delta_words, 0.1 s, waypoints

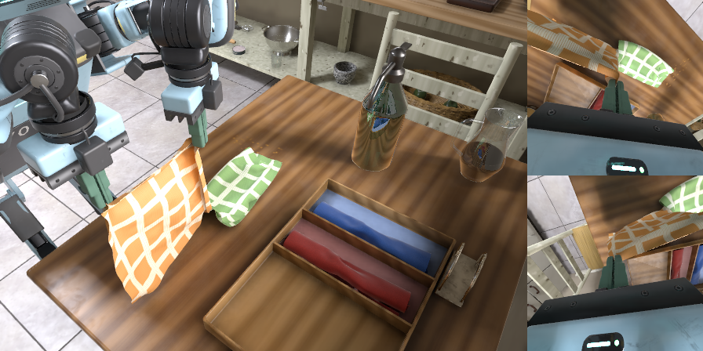R -230 406 365, 0 100 -1, 62 1 79, 1. L -113 436 528, 0 100 0, 29 0 96, 2. Base. Camera 1446, 0 71 71, 100 0 0

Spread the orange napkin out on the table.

R left 20 away 20 tipaway 0 close 1 L left 10 away 10 ccw 1 open 3 B500500500
